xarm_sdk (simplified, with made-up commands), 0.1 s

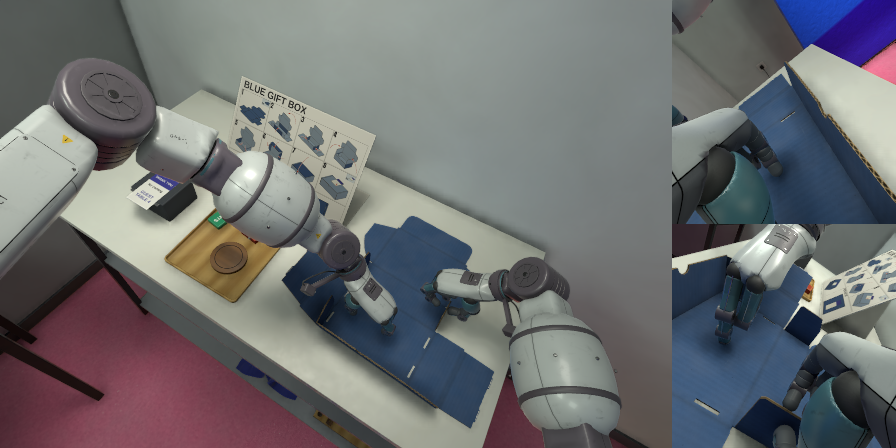R 761 -150 43, 0 2 -100, 3 100 2, 8, tips 24 37 134, 26 76 136, 8 54 93. L 641 -17 23, 8 0 -100, 0 100 0, 43, tips 21 -15 153, 21 -103 154, 9 -54 91. Camera 264 -98 883, 53 28 -80, 54 -84 7
right.set_servo_cartesian([761.2, -150.4, 43.2, 179.1, 0.1, 178.1])
right.set_gripper_position(58)
right.move_thumb(24.1, 36.6, 133.5)
right.move_index(26.4, 75.7, 135.6)
right.move_middle(8.3, 54.4, 93.1)
left.set_servo_cartesian([640.5, -16.6, 22.8, 180.0, 4.4, -179.9])
left.set_gripper_position(308)
left.move_thumb(20.8, -15.3, 153.1)
left.move_index(21.1, -103.4, 154.1)
left.move_middle(8.7, -54.1, 91.1)

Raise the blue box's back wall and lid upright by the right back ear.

right.set_servo_cartesian([758.9, -158.4, 35.5, 179.1, -0.3, 178.0])
right.set_gripper_position(23)
right.move_thumb(24.1, 39.0, 133.5)
right.move_index(27.4, 70.7, 135.6)
right.move_middle(8.3, 54.1, 93.4)
left.set_servo_cartesian([639.7, -12.4, 1.7, 180.2, 4.1, -180.0])
left.set_gripper_position(368)
left.move_thumb(20.8, -8.4, 153.5)
left.move_index(21.1, -107.2, 154.4)
left.move_middle(8.7, -54.2, 91.3)
